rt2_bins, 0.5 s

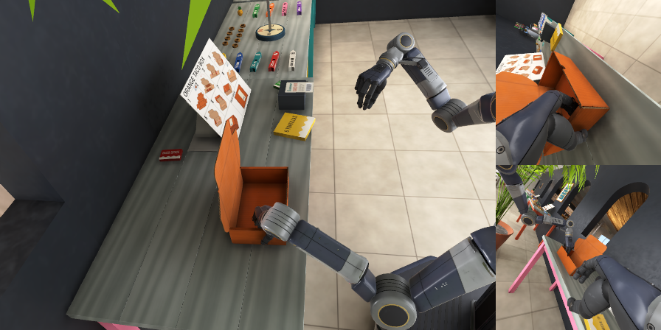R 463 -278 169, 18 47 -86, 30 81 51, 36, tips 15 21 124, 24 72 125, 6 72 125, -10 40 66, -22 39 60. L 631 237 34, 33 20 -92, -29 95 10, 21, tips 14 -28 124, 24 -64 125, 6 -64 125, -10 -40 60, -22 -39 56. Base. Camera 354 710 874, 37 -60 -70, -90 -42 -12

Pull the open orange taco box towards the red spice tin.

0 128 129 128 128 128 128 159 128 128 128 128 128 128 128 128 128 128 128 128 128 128 128 129 128 127 128 128 128 200 129 127 128 128 128 128 128 128 128 128 127 136 129 128 130 128 128 128
